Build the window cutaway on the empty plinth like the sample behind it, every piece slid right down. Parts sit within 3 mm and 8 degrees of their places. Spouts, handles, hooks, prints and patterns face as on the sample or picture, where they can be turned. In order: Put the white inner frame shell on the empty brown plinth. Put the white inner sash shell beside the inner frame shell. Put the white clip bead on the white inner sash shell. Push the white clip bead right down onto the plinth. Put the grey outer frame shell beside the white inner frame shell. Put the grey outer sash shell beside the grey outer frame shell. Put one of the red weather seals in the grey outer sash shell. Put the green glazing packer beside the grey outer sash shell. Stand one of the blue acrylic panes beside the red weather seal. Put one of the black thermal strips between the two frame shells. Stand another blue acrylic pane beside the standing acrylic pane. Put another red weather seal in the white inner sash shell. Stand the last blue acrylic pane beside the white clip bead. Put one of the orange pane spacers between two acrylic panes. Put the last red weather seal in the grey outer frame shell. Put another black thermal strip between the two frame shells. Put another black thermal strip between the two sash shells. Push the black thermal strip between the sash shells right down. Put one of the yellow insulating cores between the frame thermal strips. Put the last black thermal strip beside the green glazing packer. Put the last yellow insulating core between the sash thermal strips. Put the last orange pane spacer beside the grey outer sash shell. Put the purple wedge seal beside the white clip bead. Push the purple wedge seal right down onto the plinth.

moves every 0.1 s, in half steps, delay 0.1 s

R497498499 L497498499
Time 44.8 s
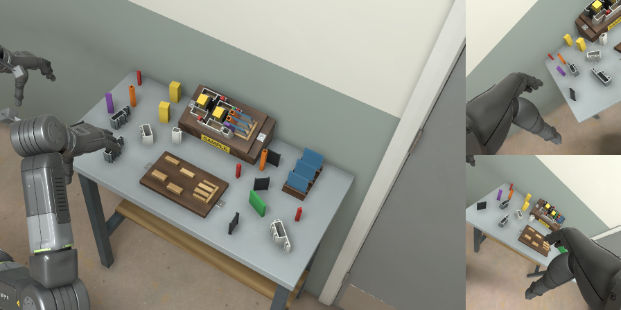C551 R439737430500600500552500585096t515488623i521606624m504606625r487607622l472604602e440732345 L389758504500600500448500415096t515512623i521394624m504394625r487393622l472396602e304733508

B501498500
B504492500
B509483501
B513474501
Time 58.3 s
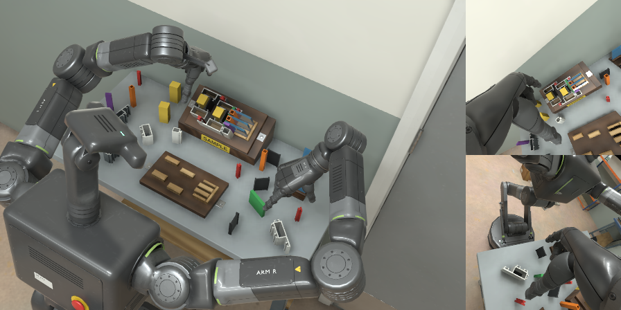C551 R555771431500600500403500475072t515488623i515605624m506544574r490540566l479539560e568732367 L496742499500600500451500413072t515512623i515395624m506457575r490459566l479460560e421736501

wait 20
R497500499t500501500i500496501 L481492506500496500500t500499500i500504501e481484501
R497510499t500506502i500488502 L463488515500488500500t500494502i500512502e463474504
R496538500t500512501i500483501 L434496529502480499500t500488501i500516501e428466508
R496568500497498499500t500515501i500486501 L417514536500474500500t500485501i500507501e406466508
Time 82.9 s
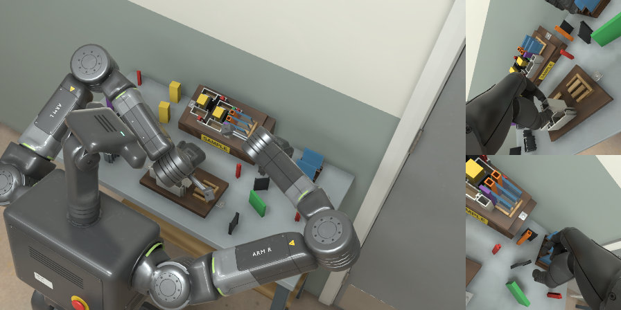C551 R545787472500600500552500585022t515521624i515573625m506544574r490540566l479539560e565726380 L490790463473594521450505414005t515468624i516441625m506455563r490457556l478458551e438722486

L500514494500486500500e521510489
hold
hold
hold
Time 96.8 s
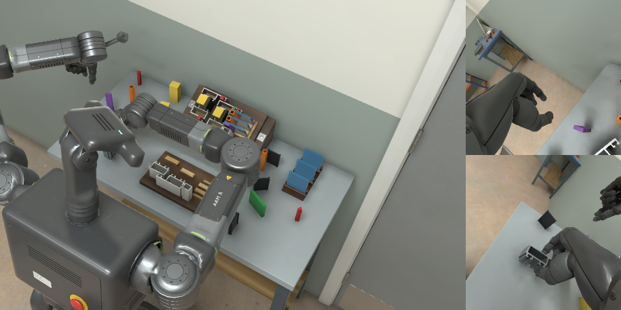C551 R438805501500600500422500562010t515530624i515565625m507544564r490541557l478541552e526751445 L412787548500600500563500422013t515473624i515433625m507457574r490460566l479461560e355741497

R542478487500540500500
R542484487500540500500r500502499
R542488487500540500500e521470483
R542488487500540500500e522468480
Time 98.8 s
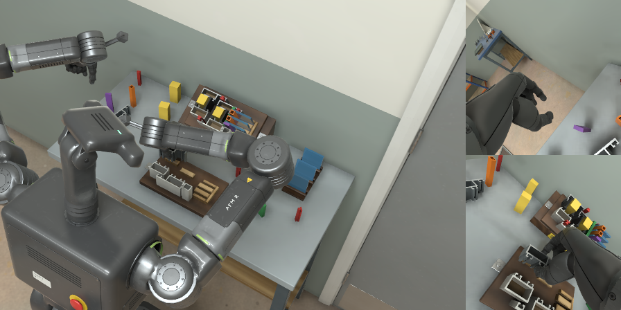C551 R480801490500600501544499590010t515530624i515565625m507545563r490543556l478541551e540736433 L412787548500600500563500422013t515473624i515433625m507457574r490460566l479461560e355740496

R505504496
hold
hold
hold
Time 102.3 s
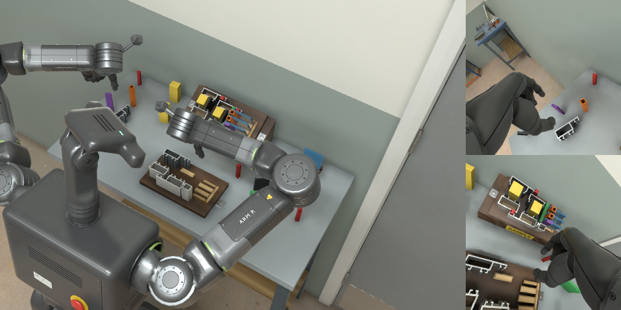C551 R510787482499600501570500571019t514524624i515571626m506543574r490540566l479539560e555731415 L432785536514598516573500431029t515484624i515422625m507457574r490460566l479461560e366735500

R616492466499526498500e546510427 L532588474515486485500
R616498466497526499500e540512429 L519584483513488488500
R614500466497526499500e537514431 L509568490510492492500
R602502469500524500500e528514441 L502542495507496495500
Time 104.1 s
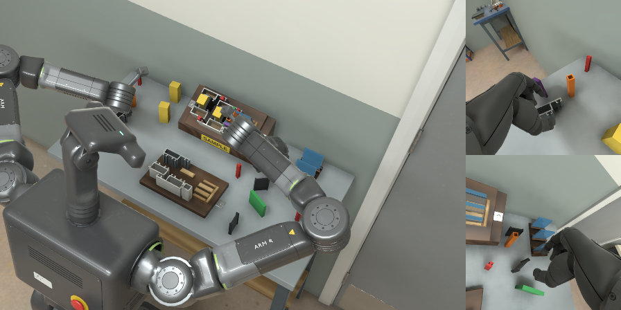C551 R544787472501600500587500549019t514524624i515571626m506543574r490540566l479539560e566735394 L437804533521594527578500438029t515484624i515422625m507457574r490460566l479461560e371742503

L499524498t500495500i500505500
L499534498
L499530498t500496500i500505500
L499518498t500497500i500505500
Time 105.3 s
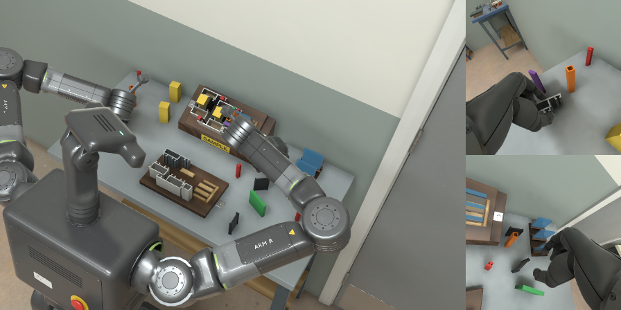C551 R544787472501600500587500549019t514524624i515571626m506543574r490540566l479539560e566735394 L437810533521594527578500438013t515475624i515437626m507457574r490460566l479461560e372745504

L499486498t502481494i503518493m500500497r500500497l501500497
L499462498t502478493i503519492m500500497r500500497
L504440494500508500500i503520492m500500497r500500497l501499497e494472492
L515428483500522500500t502479494m500500497r500500497e486464486
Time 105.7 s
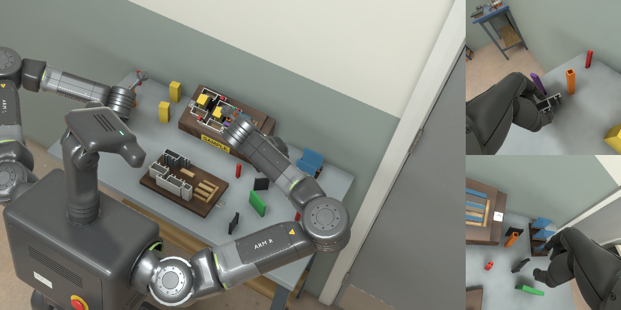C551 R544787472501600500587500549019t514524624i515571626m506543574r490540566l479539560e566735394 L437804533522594526578500437011t515473624i515438625m507456571r490460563l479461556e371743504

L528434469500534500500m500500497r500500497l500500498
L543444457500540500500m500500497r500500497l500500498
L552460448500542500500
L559468443500542500500m500500497r500499497l500499498
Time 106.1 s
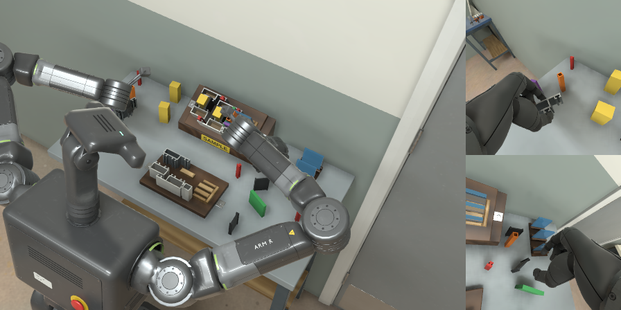C551 R544787472501600500587500549019t514524624i515571626m506543574r490540566l479539560e566735394 L445794525528594520560500420011t515473624i515438625m507456568r490460559l479460554e370737502

L561474443500542500500e524480501
L561480443500542500500m500500497l500499498e530480500
R499498498 L560484441500542500500e527482502
L560488441500542500500m500499498r500499499l500499499e531486502
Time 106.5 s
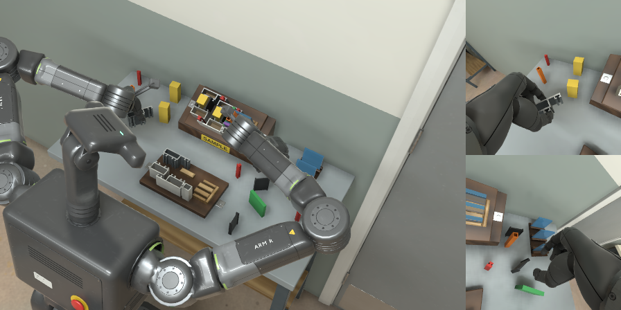C551 R544787472500600500587500549019t514524624i515571626m506543574r490540566l479539560e566735394 L457790514532594512535500406011t515473624i515438625m507456564r490459557l478459552e375734502

L560490441500542500500
L563494442500542500500
L562496440499542498500r499499499
L562498440499542498500
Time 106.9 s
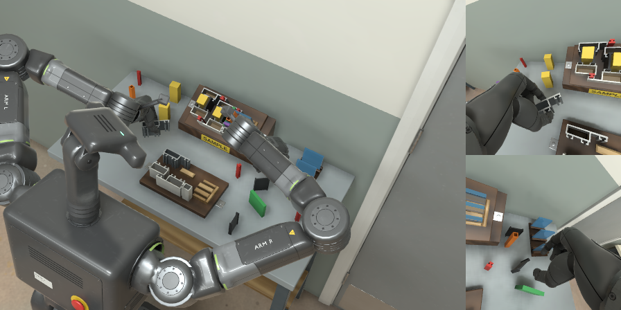C551 R544787472500600500587500549019t514524624i515571626m506543574r490540566l479539560e566735394 L470789502534594502507500400011t515473624i515438625m507455563r490458556l478458551e382732503

L560500441499542498500e540498503
L561502443500542500500e542494502
L563506442500542500500e545498503
L561512443500540500500e549506504
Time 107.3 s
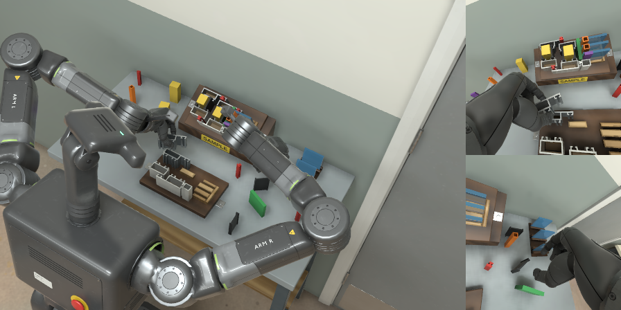C551 R544787472500600500587500549019t514524624i515571626m506543574r490540566l479539560e566735394 L482790490533594493478500402011t515473624i515438625m507455563r490458556l478458551e391731504

L560520445499540498500e546518507
L555530449499542498500e541522509
L538542461499534498500
L518552480500520500500
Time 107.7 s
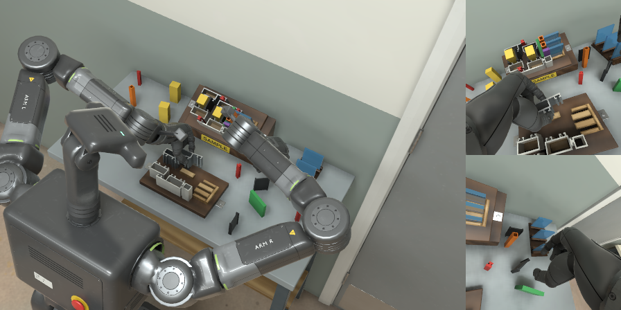C551 R544787472500600500587500549019t514524624i515571626m506543574r490540566l479539560e566735394 L493796480530594484453500412011t515473624i515438625m507455563r490458556l478458551e399735505

L504544494
L497522499
L497504499
hold
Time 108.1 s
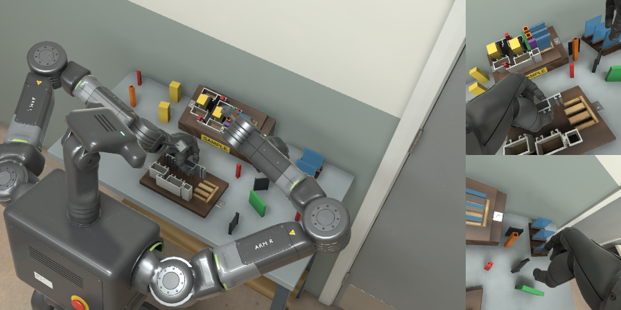C551 R544787472500600500587500549019t514524624i515571626m506543574r490540566l479539560e566735394 L494802480529594483451500413011t515473624i515438625m507455563r490458556l478458551e401739506

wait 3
L496498502
hold
hold
L497498499
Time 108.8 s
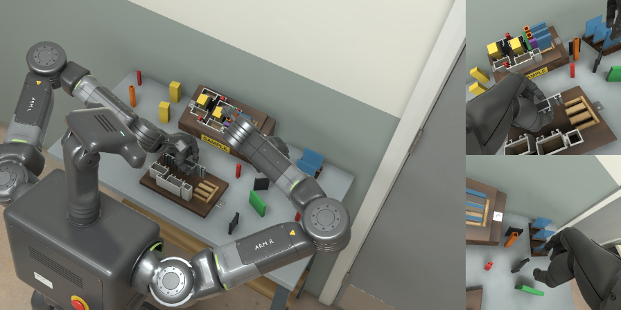C551 R544787472500600500587500549019t514524624i515571626m506543574r490540566l479539560e566735394 L493802480529594483451500413011t515473624i515438625m507455563r490458556l478458551e401739506

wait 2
L497500499501502502500
L499502498502502504500
L500506500502502504500
L500510500
L497516499
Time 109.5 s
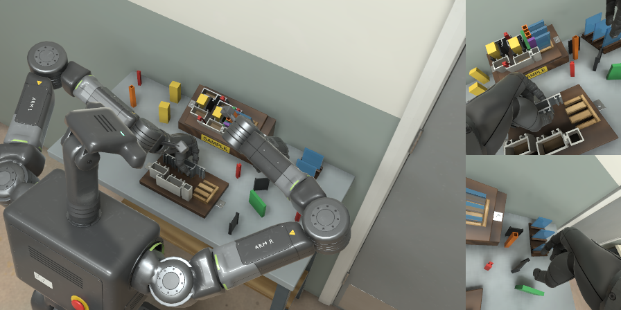C551 R544787472500600500587500549019t514524624i515571626m506543574r490540566l479539560e566735394 L493803480527595484450499413011t515473624i515438625m507455563r490458556l478458551e401740506

L497520497
L497514497
L499506498
hold
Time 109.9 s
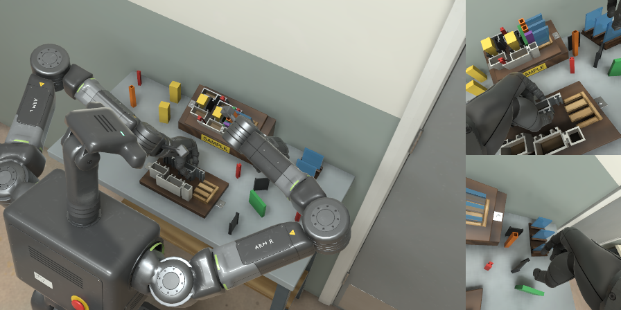C551 R544787472500600500587500549019t514524624i515571626m506543574r490540566l479539560e566735394 L493806480527595484450499413011t515473624i515438625m507455563r490458556l478458551e402742507

hold
L497498499t501489497i501510497
L497498497t499500500i500501500
Lt500501500i500499500
Lt500502500i500499500
L497492499t500502500i500499500
L497484499t500503500i500498500e497486497
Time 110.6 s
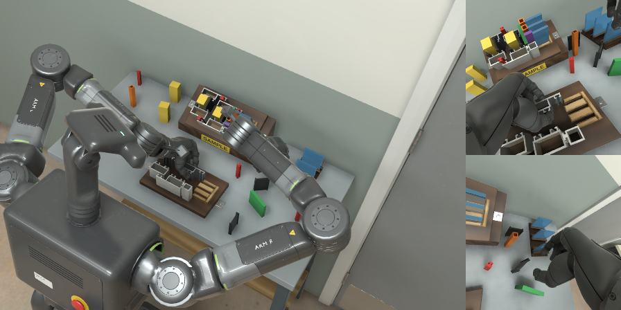C551 R544787472500600500587500549019t514524624i515571626m506543574r490540566l479539560e566735394 L493806480527595484450499413015t515475624i515436625m507455563r490458556l478458551e402742507

L499472498i500497500e498478494
L499466498e495472493
L499474498i500496500m500501504r500502503l500500502e495486498
L498486501t500499500m499500506r500502506l501502505
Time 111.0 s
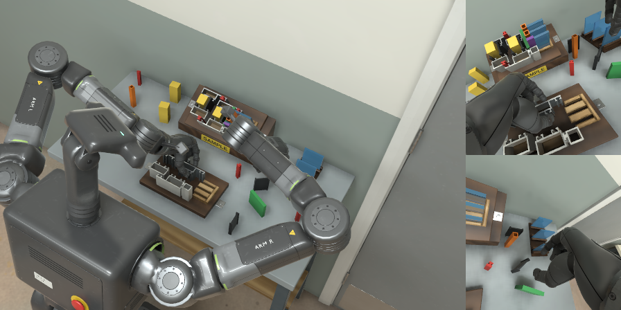C551 R544787472500600500587500549019t514524624i515571626m506543574r490540566l479539560e566735394 L493802480527595484450499413019t515478624i515433626m507455563r490458556l478458551e401737506

Lm499500506r500502506l500501503
Li500499500m500500506r500500503l501502505
Lm500501504r500500502
R491492504 L496486500501502502500m500501504r500500502
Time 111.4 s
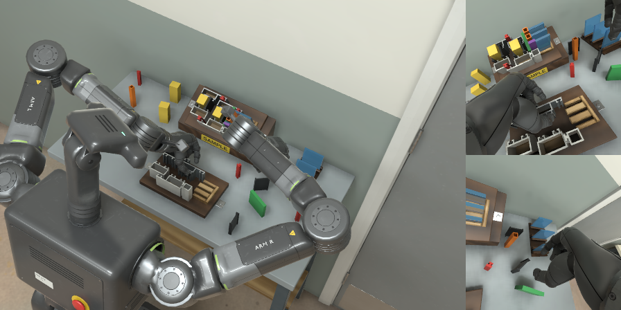C551 R544787472500600500587500549019t514524624i515571626m506543574r490540566l479539560e566736394 L493801480527595484450499413019t515477624i515430626m506456571r490460562l478460556e401738506

R479484513 L495468504502506504500m500500502l500500502
R458486530e479480543 L484448519505510507500r500500502
R437500545e469482567 L467440540506516510500r500500502
R426522552e462496582 L448444558509520511500m500500501
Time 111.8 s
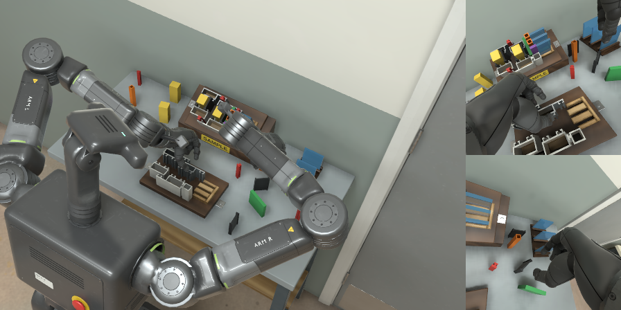C551 R540785476500600500587500549019t514524624i515571626m506543574r490540566l479539560e563733401 L492794482523596484446499416019t515477624i515429626m507457574r490460565l478461559e395733504

R429548549e464514582 L438458571509522511500
R450562536e476526562 L434472577509522511500
R473558520e485524538 L435478579511522511500
R491542504 L434486577512522513500
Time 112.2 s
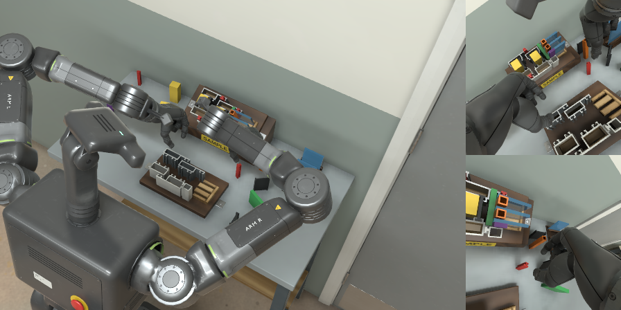C551 R528795485501600499587500549019t514524624i515571626m506543574r490540566l479539560e557736414 L479787496514598487434499425018t515477624i515429626m507457574r490460566l478461559e378732502

R498518496 L432492576513522512500
R500504496 L432498576513522512500
L433502575513522510500
L441504567513520510500
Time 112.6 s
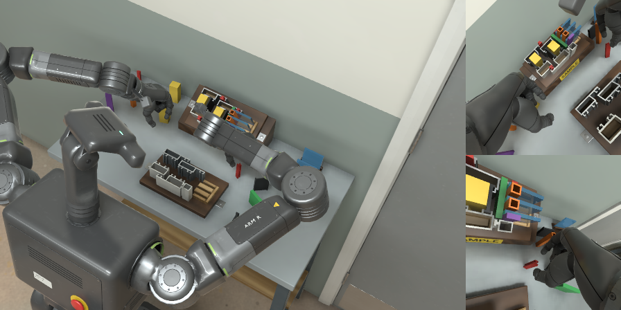C551 R527799485501600500587500549019t514524624i515571626m506543574r490540566l479539560e557737415 L466786512505600494424500435018t515477624i515429626m507457574r490460566l478461559e364737500

L453504554509516507500
L471502534506510504500
R501498497 L486500514503504503500
hold
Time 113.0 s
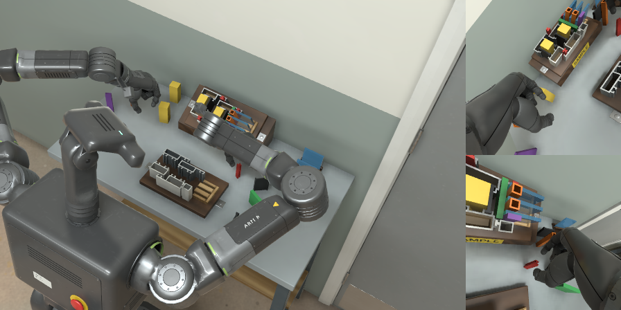C551 R527799485501600500587500549019t514524624i515571626m506543574r490540566l479539560e557737415 L457787522501600499418500442018t515477624i515429626m507457574r490460566l478461559e359741498

hold
hold
hold
hold
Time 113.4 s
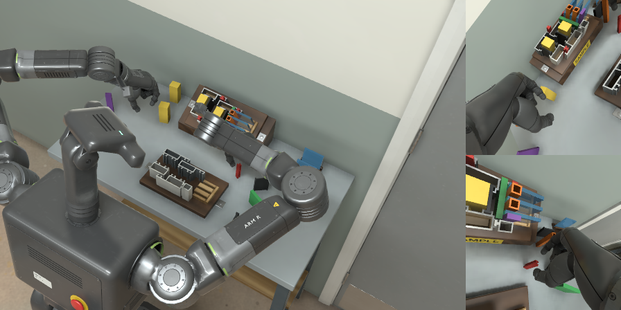C551 R527799485501600500587500549019t514524624i515571626m506543574r490540566l479539560e557737415 L457787522500600500418500442018t515477624i515429626m507457574r490460566l478461559e359740498

L503496497
hold
L503496497
hold
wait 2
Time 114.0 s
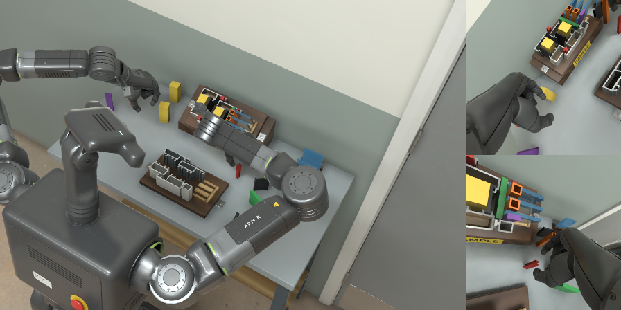C551 R527799485501600500587500549019t514524624i515571626m506543574r490540566l479539560e557737415 L458787522500600500418500442018t515477624i515429626m507457574r490460566l478461559e359740498

R501510497t501505500i500494500
R501522497
R501530497501502502500i500494500
R499526498t500504500i500494500
R499516498t500504500i500494500
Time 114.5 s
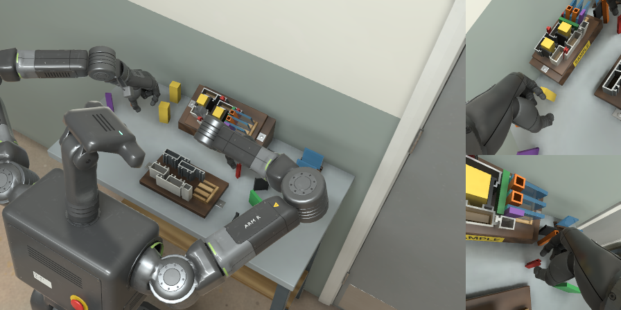C551 R527803485500600500588500548011t515528624i515565626m506543574r490540566l479539560e558740415 L458787522500600500418500442018t515477624i515429626m507457574r490460566l478461559e359740498

Ri501494500
Rt500504500i501494500
Rt500504500
Rt500504500
